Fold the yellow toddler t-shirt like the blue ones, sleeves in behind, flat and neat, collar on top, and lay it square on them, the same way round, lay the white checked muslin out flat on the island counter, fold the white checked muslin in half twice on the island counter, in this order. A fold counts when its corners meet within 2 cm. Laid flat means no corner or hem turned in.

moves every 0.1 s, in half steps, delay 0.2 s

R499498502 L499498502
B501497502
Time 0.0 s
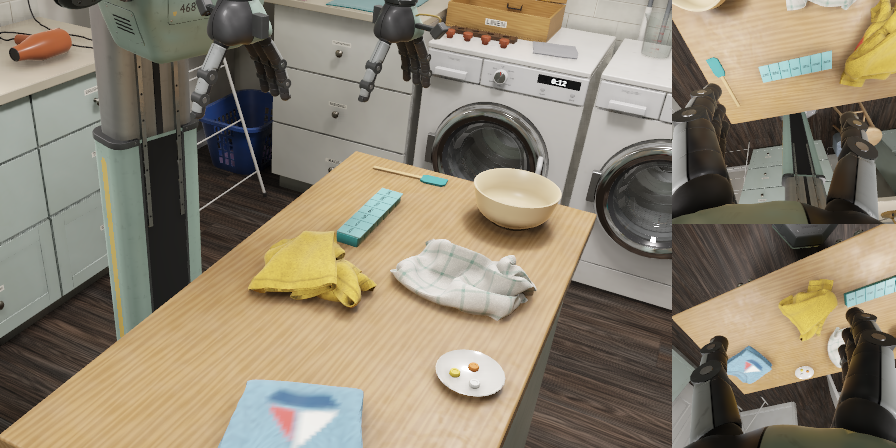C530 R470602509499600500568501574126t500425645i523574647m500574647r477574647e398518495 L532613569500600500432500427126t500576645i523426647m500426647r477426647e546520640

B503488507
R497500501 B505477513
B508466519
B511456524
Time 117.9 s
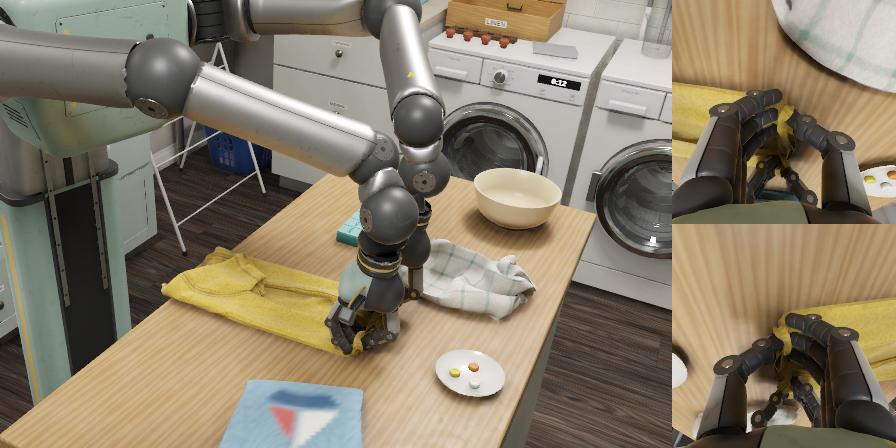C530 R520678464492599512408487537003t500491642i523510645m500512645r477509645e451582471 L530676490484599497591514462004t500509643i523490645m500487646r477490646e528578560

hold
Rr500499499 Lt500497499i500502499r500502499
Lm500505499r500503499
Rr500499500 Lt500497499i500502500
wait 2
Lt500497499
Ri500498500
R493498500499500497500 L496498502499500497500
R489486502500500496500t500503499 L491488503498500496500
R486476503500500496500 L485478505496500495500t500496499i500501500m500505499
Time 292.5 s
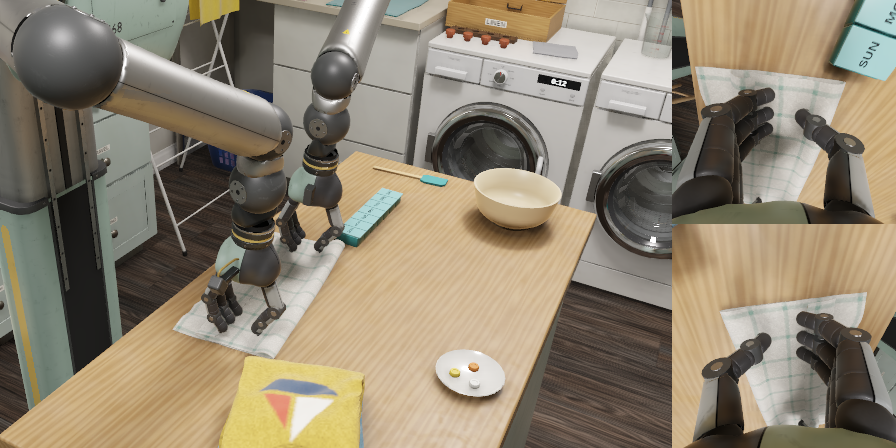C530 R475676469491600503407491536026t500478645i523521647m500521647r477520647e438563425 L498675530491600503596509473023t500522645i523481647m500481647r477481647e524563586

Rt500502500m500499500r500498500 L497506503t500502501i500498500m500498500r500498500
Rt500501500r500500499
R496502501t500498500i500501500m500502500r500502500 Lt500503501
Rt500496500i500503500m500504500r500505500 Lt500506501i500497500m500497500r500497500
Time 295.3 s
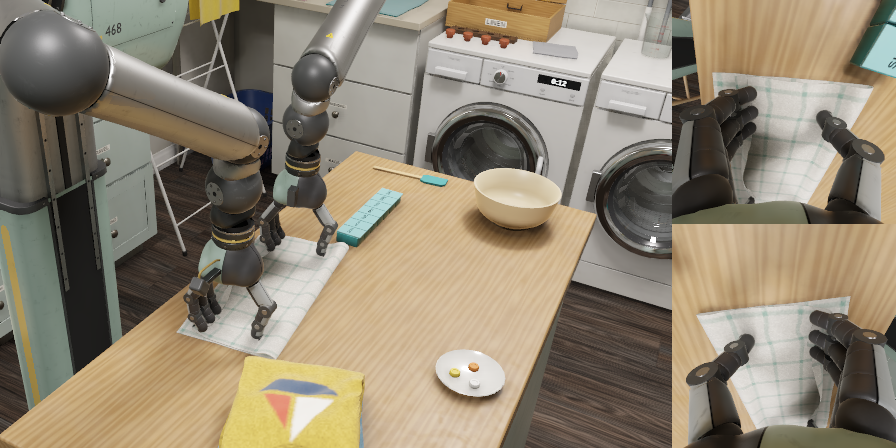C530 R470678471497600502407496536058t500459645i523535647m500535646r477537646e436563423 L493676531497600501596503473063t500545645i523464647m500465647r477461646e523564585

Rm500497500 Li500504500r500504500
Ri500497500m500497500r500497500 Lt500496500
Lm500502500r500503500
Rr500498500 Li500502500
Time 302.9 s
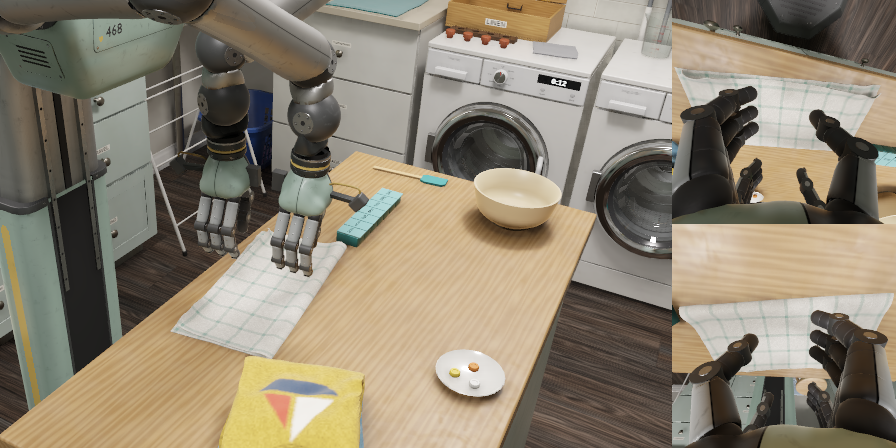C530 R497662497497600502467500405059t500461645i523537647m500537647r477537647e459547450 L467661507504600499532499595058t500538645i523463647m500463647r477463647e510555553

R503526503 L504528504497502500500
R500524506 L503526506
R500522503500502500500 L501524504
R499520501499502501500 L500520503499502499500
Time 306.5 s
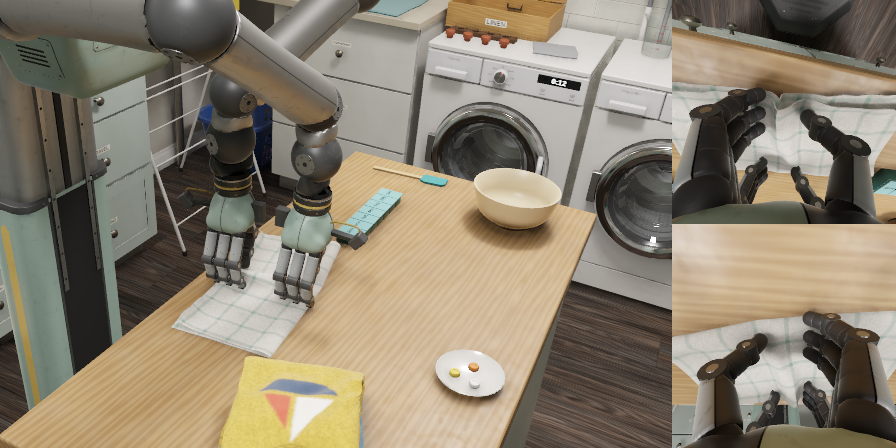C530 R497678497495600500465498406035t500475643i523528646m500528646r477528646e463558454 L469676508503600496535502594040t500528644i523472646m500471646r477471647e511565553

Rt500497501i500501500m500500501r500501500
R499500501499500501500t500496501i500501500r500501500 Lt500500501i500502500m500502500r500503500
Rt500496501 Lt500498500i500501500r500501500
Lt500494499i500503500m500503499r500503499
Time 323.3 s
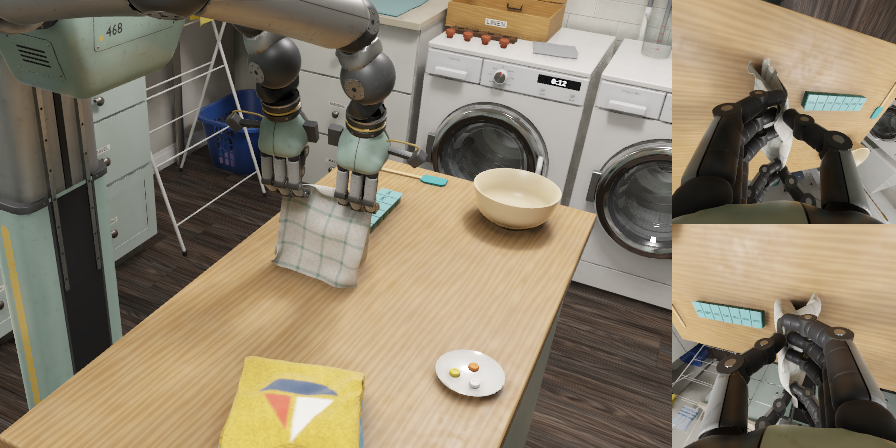C530 R520643509505596528466528410000t500493643i523506645m500511647r477506645e458545449 L491642519514596525533472590002t500508643i523493645m500487646r477492645e505530557

R493502487 L495502488
R493502487 L492502485
R492500485 L491500484
R491500484 L491500484
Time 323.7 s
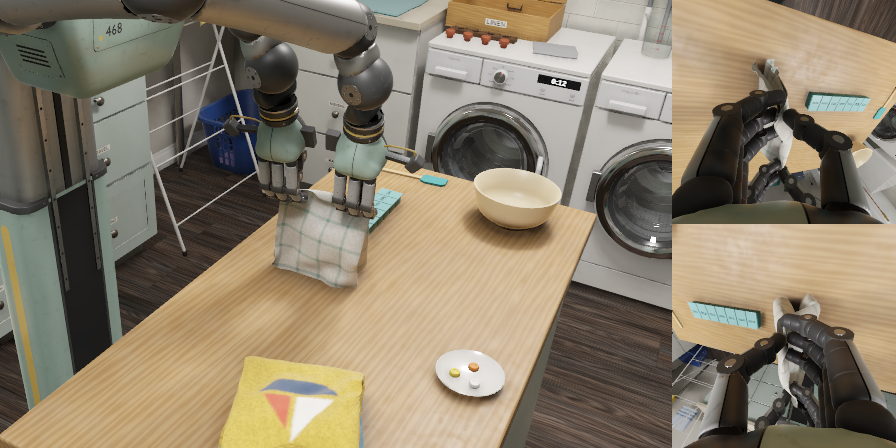C530 R518644506505596528466528410000t500493643i523506645m500511647r477506645e456545447 L490643517514596525533472590002t500508643i523493645m500487646r477492645e504531554

R492500483 L491500484
R492500483 L492500483
R491500484 L492502483
R491502484 L492502485
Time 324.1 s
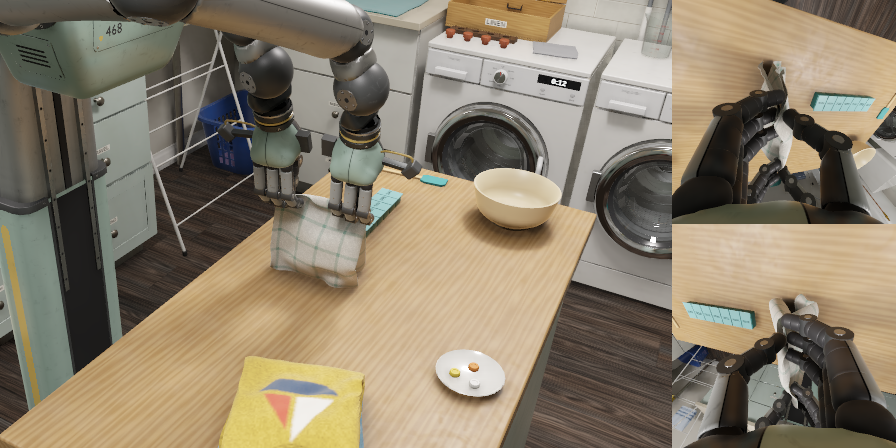C530 R517645503505596528466528410000t500493643i523506645m500511647r477506645e454545444 L488643513514596525533472590002t500508643i523493645m500487646r477492645e502532551

R494504484 L493502487
R494504487 L492504488
R492504488 L492506488
R493506487 L493506487
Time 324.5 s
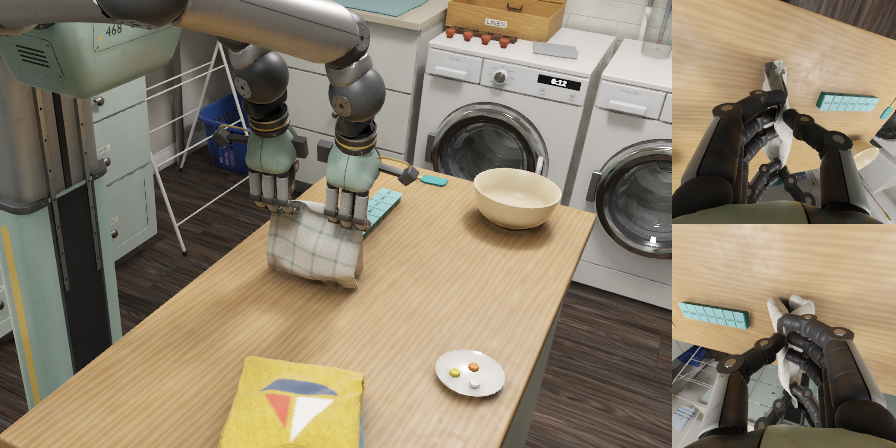C530 R515645499505596528466528410000t500493643i523506645m500511647r477506645e453546442 L487644509514596525533472590002t500508643i523493645m500487646r477492645e500534548

R495506488 L493506487e488504484
R493506490 L495506488
R493508490 L493508490
R493508490 L493508490
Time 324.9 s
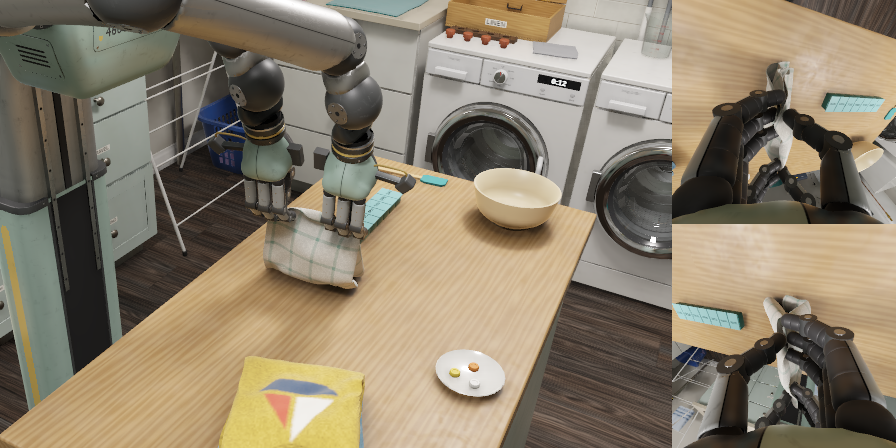C530 R514647496505596528466528410000t500493643i523506645m500511647r477506645e451546440 L486646506514596525533472590002t500508643i523493645m500487646r477492645e498535545

R496504493
L497500500
hold
R498498504
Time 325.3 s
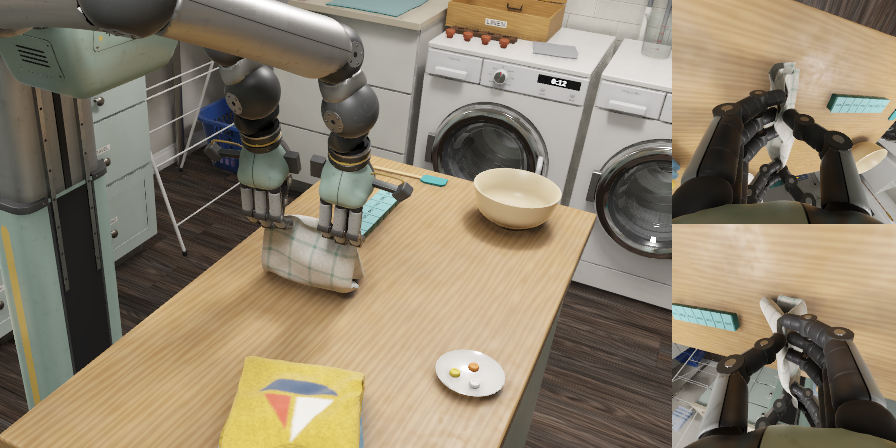C530 R513649493505596528466528410000t500493643i523506645m500511647r477506645e450547438 L485647504514596525533472590002t500508643i523493645m500487646r477492645e497536543

hold
hold
L500498506
R498498504
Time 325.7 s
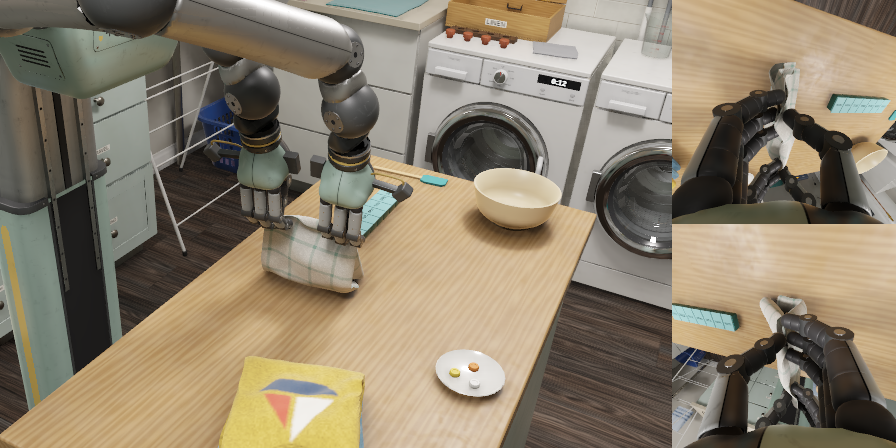C530 R513649493505596528466528410000t500493643i523506645m500511647r477506645e450547439 L485647504514596525533472590002t500508643i523493645m500487646r477492645e497536543

hold
hold
R500498503
hold
R499502499 L499502499
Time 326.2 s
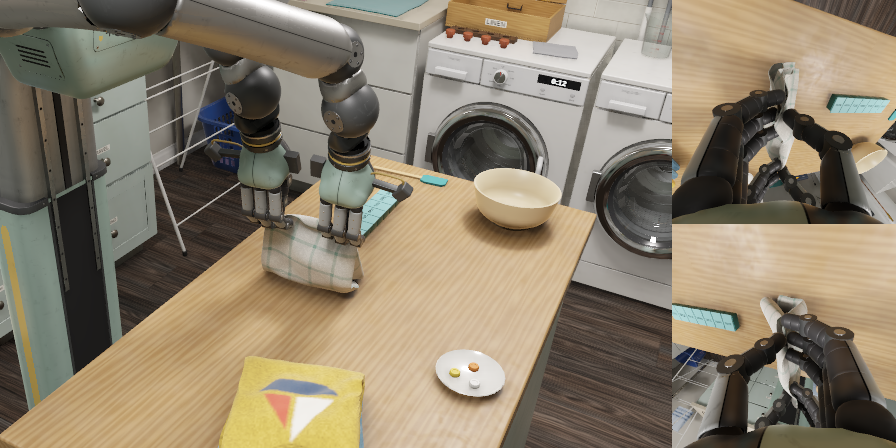C530 R514648494505596528466528410000t500493643i523506645m500511647r477506645e451547439 L485647504514596525533472590002t500508643i523493645m500487646r477492645e497536543

R495510491 L496510493
R492514485 L492516488
R491516484 L491518484
R492516485 L494516484
R492516485497500500500 L493516487497500500500
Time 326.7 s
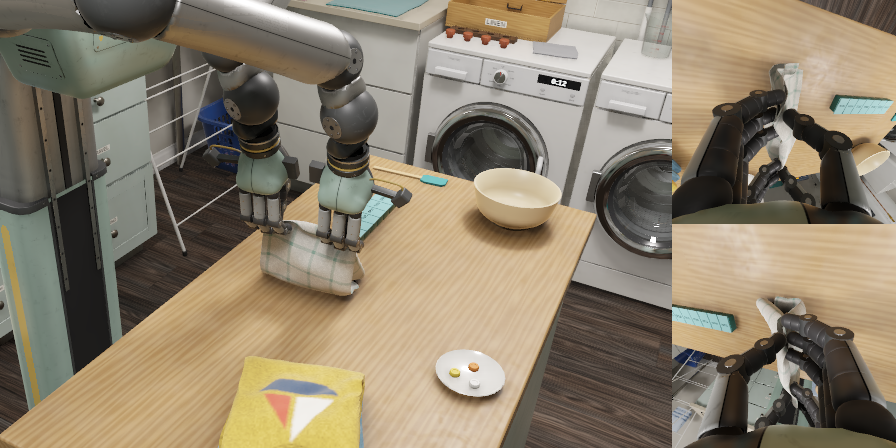C530 R513651491505596528466528410000t500493643i523506645m500511647r477506645e450548437 L484650502513596525533472590002t500508643i523493645m500487646r477492645e496539540

R493516487 L493514487
R493516487 L492514488
R493516487 L491516487
R493514487 L492516485
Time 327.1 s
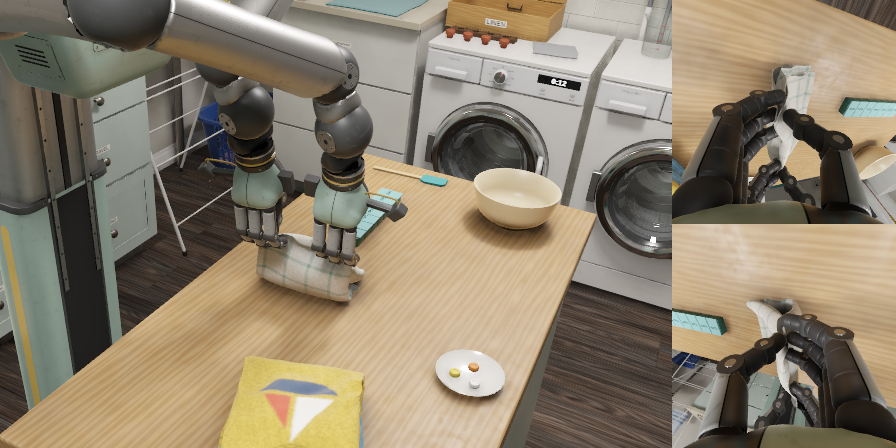C530 R511655487505596527466527410000t500493643i523506645m500511647r477506645e449550436 L483653498513596524533473591002t500508643i523493645m500487646r477492645e494542538

R494514487 L494516487
R494514487 L494514487497500500500
R493514487497500500500 L493514487
R493516487 L493516490499500501500
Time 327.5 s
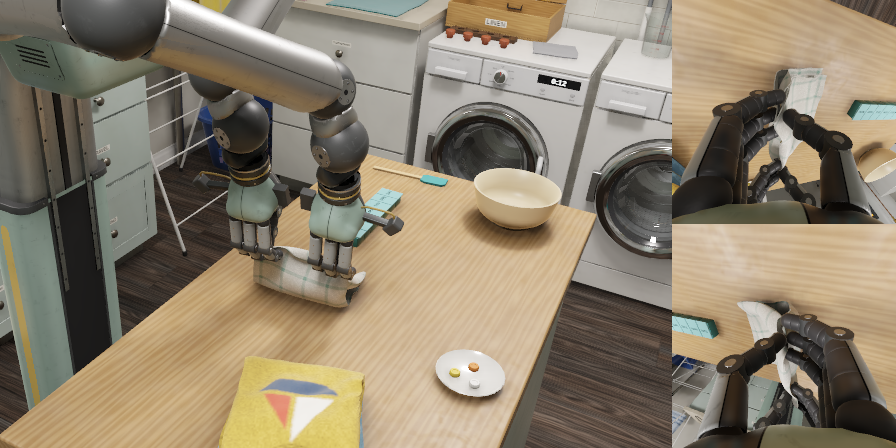C530 R510659484505596527466527410000t500493643i523506645m500511647r477506645e447552434 L481657494513596524533473591002t500508643i523493645m500487646r477492645e492545535

R492516488499500501500 L493514490499500501500
R493514487499500501500 L493514490497500500500
R495514488497500500500 L492516488497500500500e496522493
R495514488497500500500 L492514488496500501500e500528494
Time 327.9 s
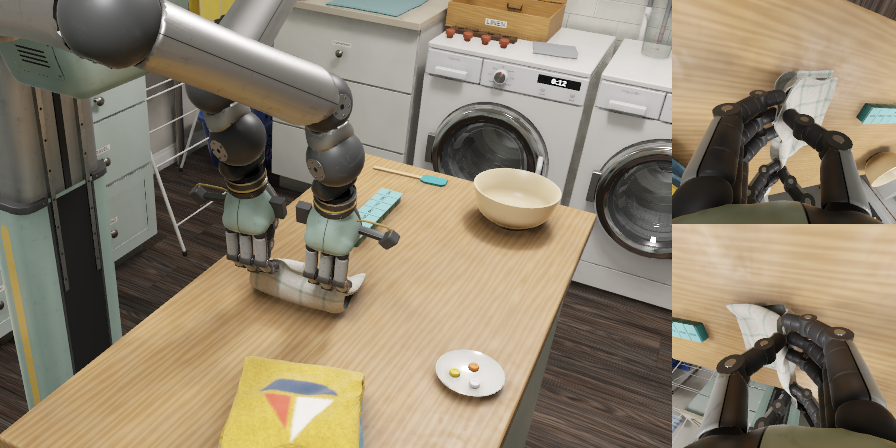C530 R508662481504597526466526410000t500493643i523506645m500511647r477506645e447554433 L480661491513597522533475591002t500508643i523493645m500487646r477492645e490549532

R493512490496500501500 L495512488e502526496
R495512488 L496514490e497520494
R493514490 L493514490497500500500e492520491
R493514490499500501500 L493514490e493518493
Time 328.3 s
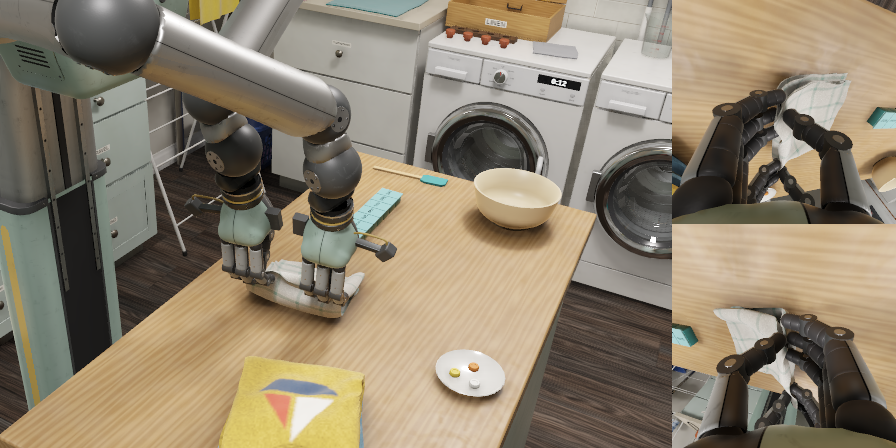C530 R507666477504597523466523409000t500493643i523506645m500511647r477506645e447555433 L479664488512597520533477591002t500508643i523493645m500487646r477492645e490554531

R493514490 L493514490497500500500e499524496
R493514490497500500500 L493514490497502503500e501534499
R496510493 L496510493e501524499
L497504500e499512499
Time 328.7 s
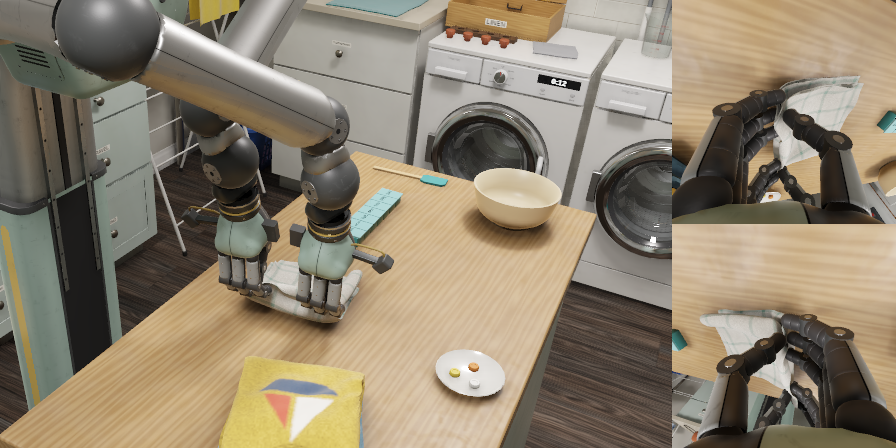C530 R506669474503597523466522409000t500493643i523506645m500511647r477506645e447557432 L478668485512598519533478592002t500508643i523493645m500487646r477492645e489559530

L497498503499500499500
hold
hold
hold
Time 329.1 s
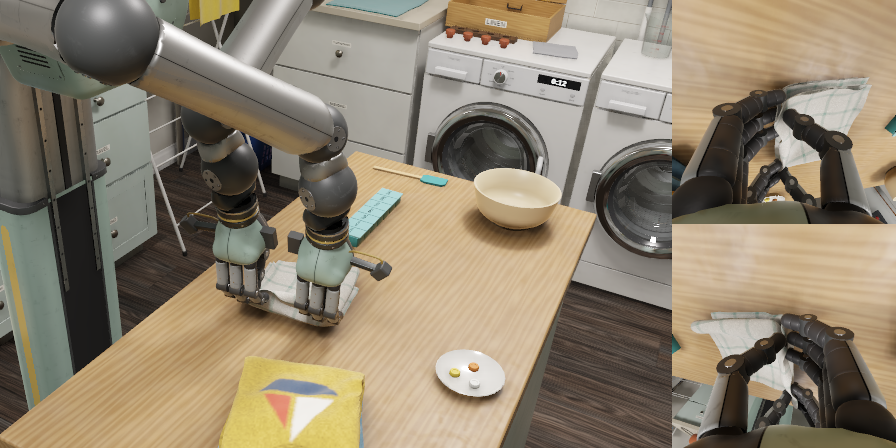C530 R506670474503598522466522409000t500493643i523506645m500511647r477506645e446557432 L477669484511598518534479592002t500508643i523493645m500487646r477492645e489560530

R499502499499500501500 L500502500
R497504497 L497504497e497516497
R496504496 L496506496e499520496
R496504496 L496506498499500501500e503518500
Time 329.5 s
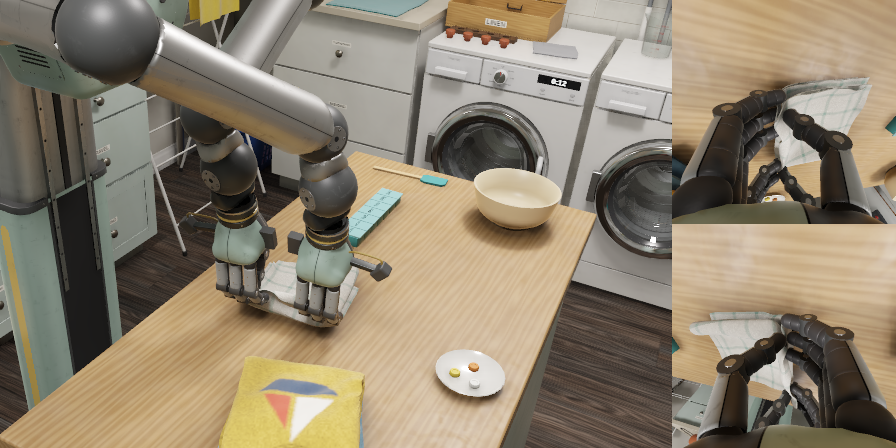C530 R506671473503598521465521409000t500493643i523506645m500511647r477506645e447557432 L477670483512598518534479592002t500508643i523493645m500487646r477492645e489561530

R497504497497500500500 L497504497e501516499
R497506497 L497504497e497518497
R497506497 L494504497e497516497
R496506496e503502503 L494506497497500500500e500518497
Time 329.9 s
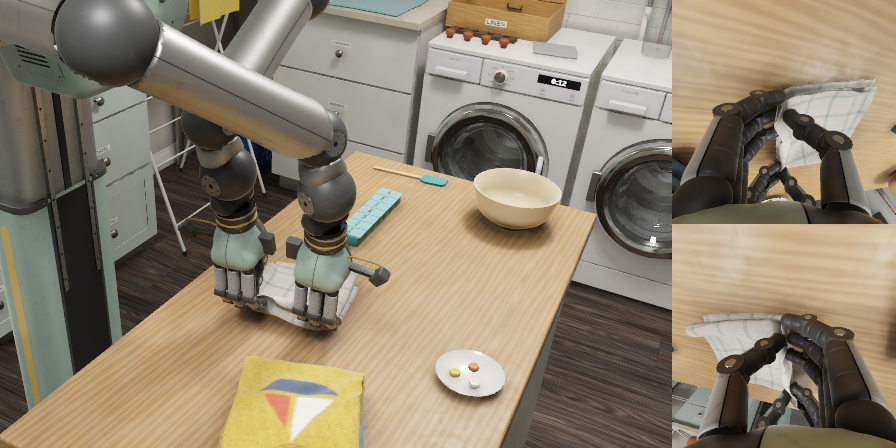C530 R505672471503598520465520408000t500493643i523506645m500511647r477506645e447558432 L477671482511598518534480592002t500508643i523493645m500487646r477492645e489565530

R496504496 L496504496e500520500
R499500496497500500500 L499504496e496518498
R494508497 L496508498e494520497
R497504497e497516497 L497504497e496518501
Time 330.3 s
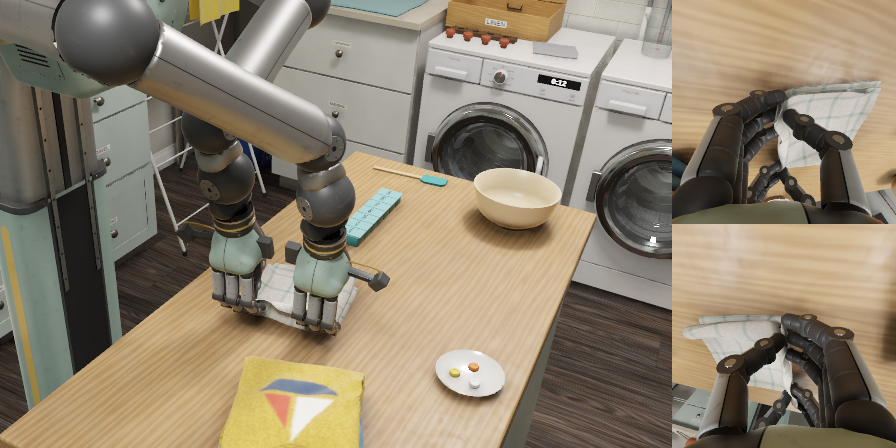C530 R505674470502598520465519408000t500493643i523506645m500511647r477506645e447558432 L476673480511598517534481592002t500508643i523493645m500487646r477492645e489569530

R497504497e497520494 L497504497497500500500e500516500
R496506496e497518497 L496506496e497516500
R496504496497500500500e500512500 L496506496e494516500
R496504496 L496504498e496518501
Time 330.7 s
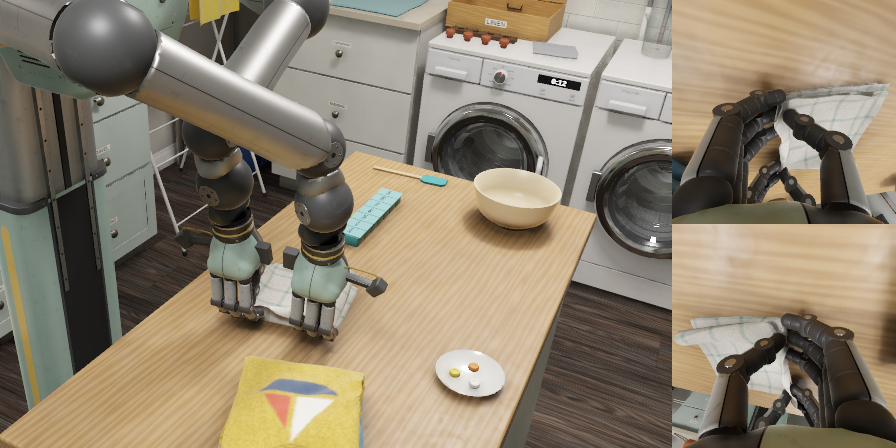C530 R504675469502598519465519408000t500493643i523506645m500511647r477506645e446560431 L476674479511598515534482592002t500508643i523493645m500487646r477492645e489572530

L497500500
hold
hold
L498498504499500501500
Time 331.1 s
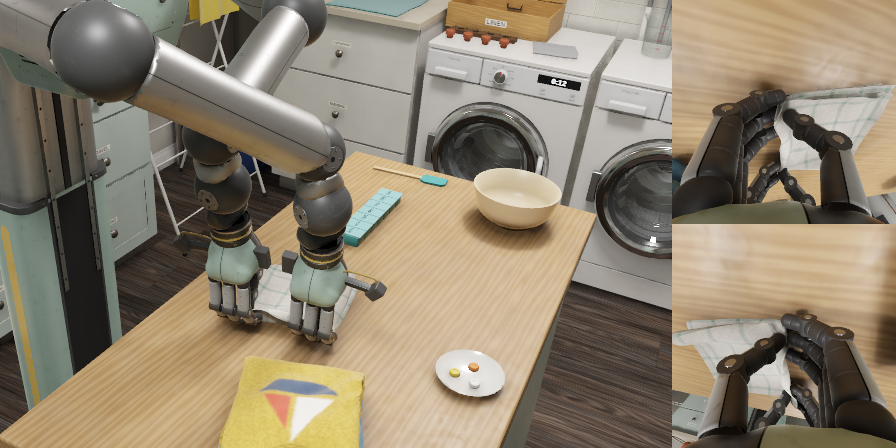C530 R504676468502598518466518408000t500493643i523506645m500511647r477506645e446561431 L475675478511598515534482592002t500508643i523493645m500487646r477492645e488574530

hold
hold
hold
R499500501494500503500 L499500501496500501500
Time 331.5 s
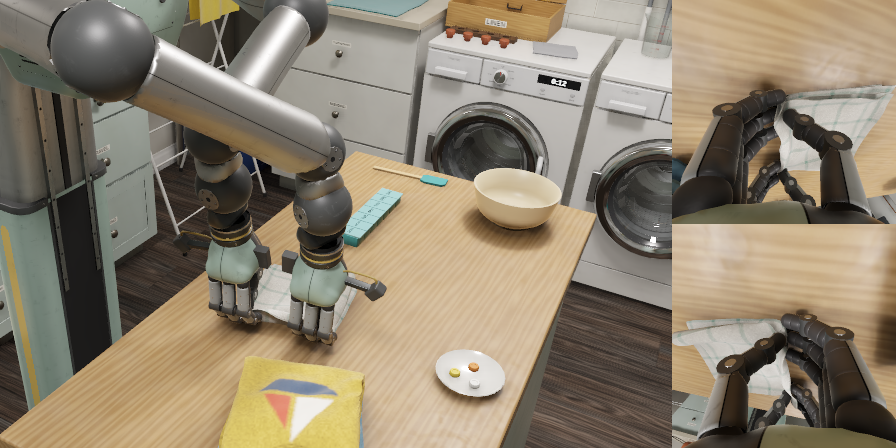C530 R504676468502598518466518408000t500493643i523506645m500511647r477506645e446561431 L475675478510598515534483592002t500508643i523493645m500487646r477492645e489574530

R499502501490500504500 L499502501490500504500e521494514
R500502503487500504500 L500502503487500504500
R497500503487500504500 L500500503487500504500e525490518
R499500501488500505500 L499502501488500505500
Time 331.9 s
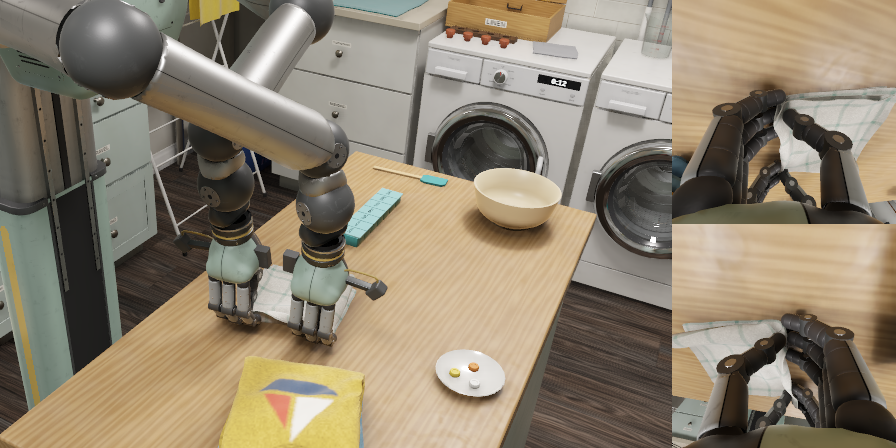C530 R504677467500599512465512407000t500493643i523506645m500511647r477506645e448561434 L475675478508599509534488593002t500508643i523493645m500487646r477492645e492573533

R497502500488500505500 L499502501488500505500
R499502501487500504500 L499502501488500505500
R499502501487500504500 L499502501488500505500
L497502503491500502500
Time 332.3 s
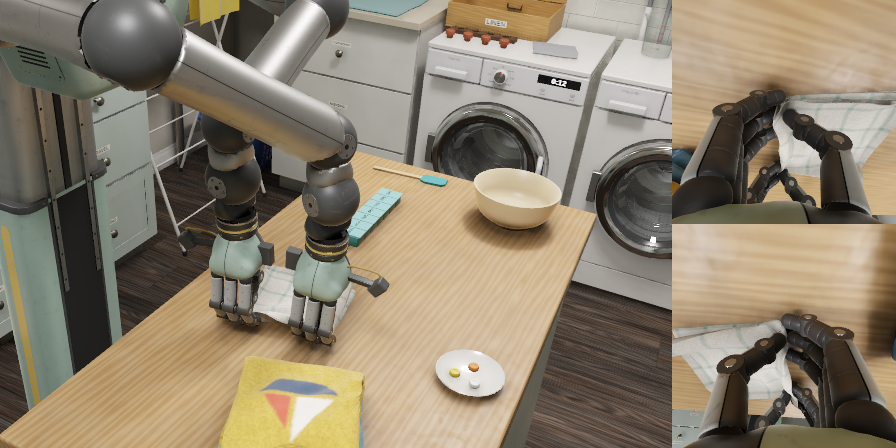C530 R504677467497600503465502406000t500493643i523506645m500511647r477506645e452560438 L475676477505600500534498594002t500507643i523493645m500487646r477492645e498572538

hold
hold
hold
hold
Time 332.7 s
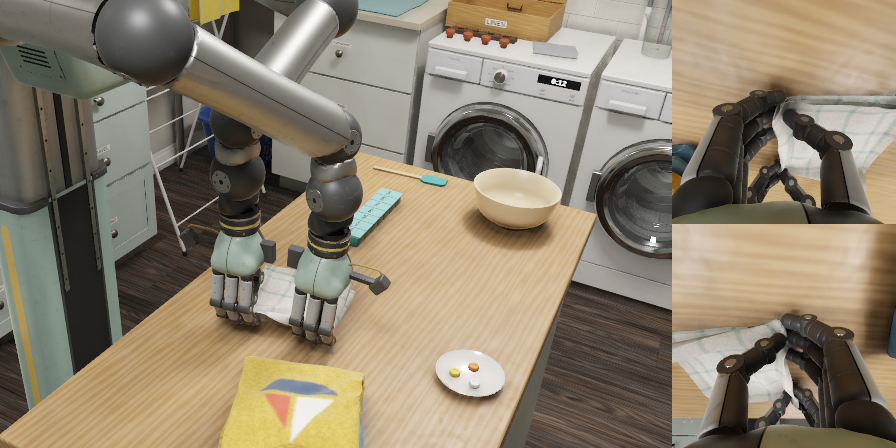C530 R504677467496600501465499406000t500493643i523506645m500511647r477506645e454560440 L475676477504600497534502594002t500507642i523493645m500487646r477492645e500573540

hold
L498500504503500500500
L498498504t500499500i500499501m500504499r500499501
L498496504504500499500t500505502i500495502m500501500r500496501
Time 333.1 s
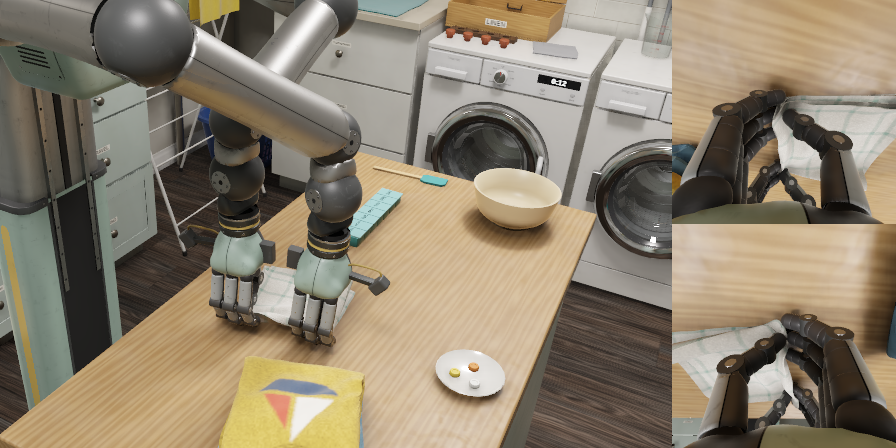C530 R504677467496600501465499406000t500493643i523506645m500511647r477506645e454560440 L475676477504600497534501594002t500507642i523493645m500487646r477492645e500573540

L500494506t500507502m500499500r500495501
L500494506503500497500t500510502i500493501m500496500r500493501
Lt500505501i500498500m500499500r500498500
L500496506504500499500t500505501i500496500m500497500r500496500
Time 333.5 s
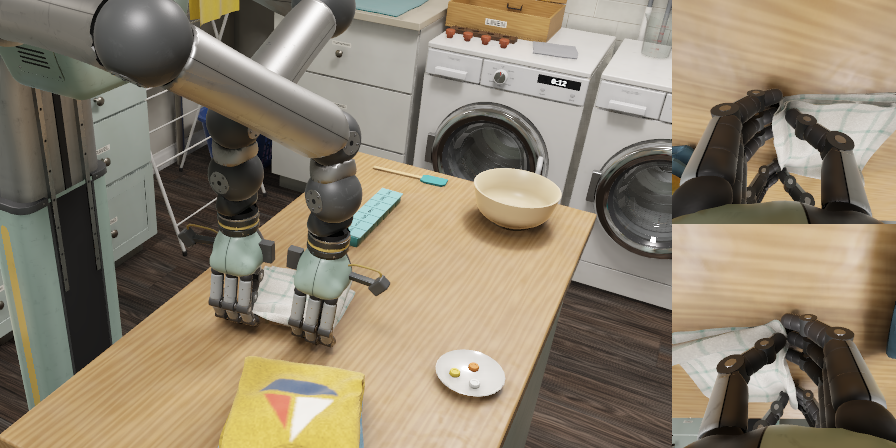C530 R504677467496600501465499406000t500493643i523506645m500511647r477506645e453560440 L475675478505600500534498594009t500513644i523488647m500486646r477487646e499572539

L500494506t500502500i500498500m500499500r500498500
L500496506503500500500t500505500i500495500m500495500r500495500
L501496507503500497500t500502500i500498500m500499500r500499500
Lt500504500i500496500m500496500r500496500
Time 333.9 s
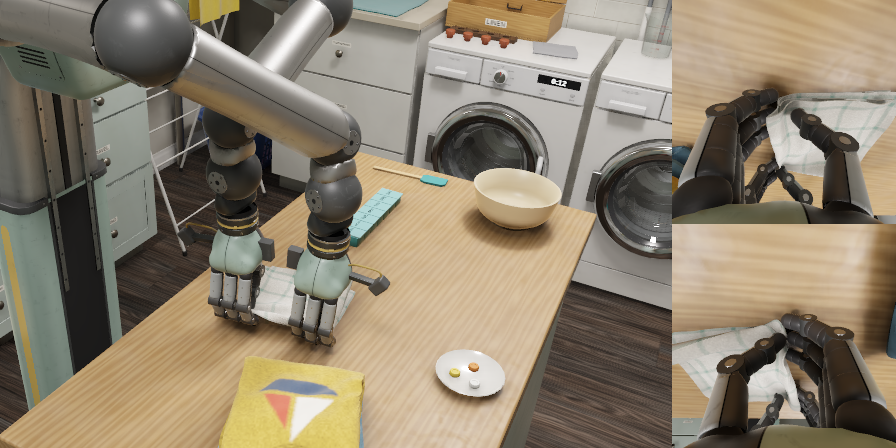C530 R504677467496600501465499406000t500493643i523506645m500511647r477506645e454560440 L475674478505600503534496594016t500518645i523484647m500484646r477483646e498572538

L500496506500500500500t500502500i500498500m500498500r500498500
L501496507t500505500i500495500m500495500r500495500
L501496507t500502500i500498500m500499500r500499500
L501498507t500504500i500496500m500496500r500496500
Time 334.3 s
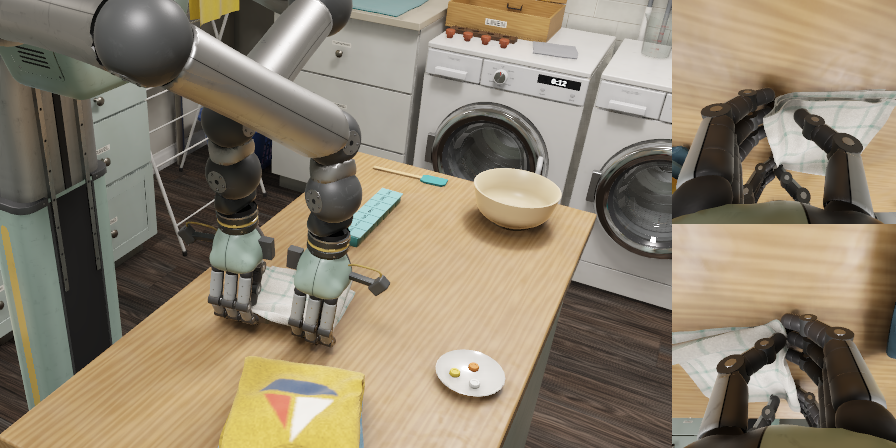C530 R504677467496600501465499406000t500493643i523506645m500511647r477506645e454560440 L475674479506600503534495594024t500521645i523480647m500480647r477480646e498571538

L500498508497500500500t500502500i500499500m500499500r500499500
L501496510t500505500i500496500m500495500r500495500
L502496509t500502500i500499500m500499500r500499500
L501498507t500504500i500496500m500496500r500496500
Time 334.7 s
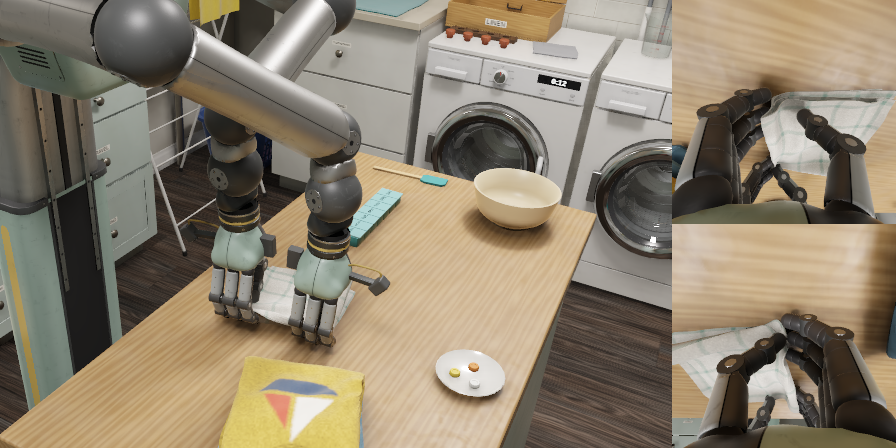C530 R504677467496600501465499406000t500493643i523506645m500511647r477506645e454560440 L476674481506600502534496594030t500525645i523477647m500477647r477477647e499571539

L501498507t500505500i500495500m500495500r500495500
L501498507i500495500
hold
hold
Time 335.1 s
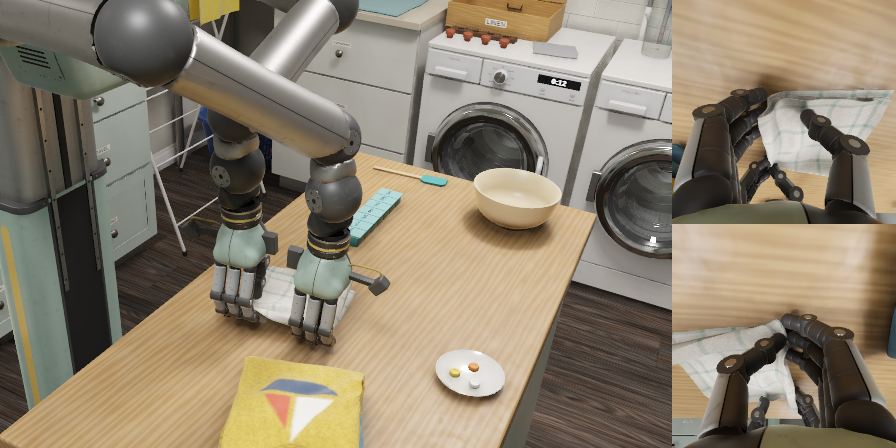C530 R504677467496600501465499406000t500493643i523506645m500511647r477506645e454560440 L476674482506600502534496594040t500529645i523472647m500472647r477472647e500571540

hold
R499498501496500501500 L497498500497500503500t500499500i500501500m500501500r500501500
R497496500494500503500t500502499i500501500m500495498r500501500 L497498497494500503500i500502500m500502500r500502500
R499494499494500503500t500496501i500504501m500499499r500504501 L497498497t500497500
R497494497491500502500t500494502i500505502m500501500r500505501 L496500496496500501500t500499500
